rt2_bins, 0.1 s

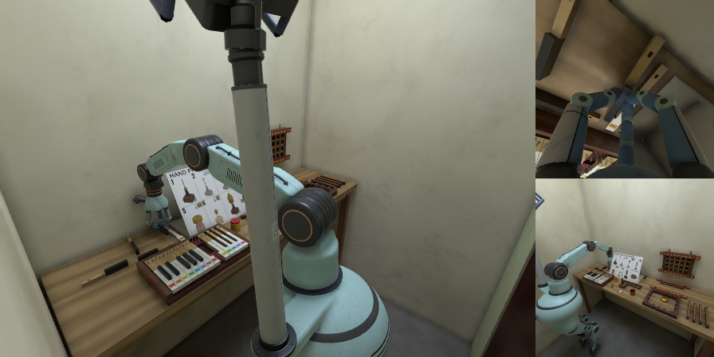R 654 78 48, -1 -1 -100, 5 -100 1, 6, tips 0 -14 146, 5 8 143, -5 8 143. Base. Camera -316 488 649, 61 -70 -37, -75 -66 1

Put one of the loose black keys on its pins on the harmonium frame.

0 128 128 130 128 128 128 228 128 128 128 128 128 128 128 128 128 128 128 128
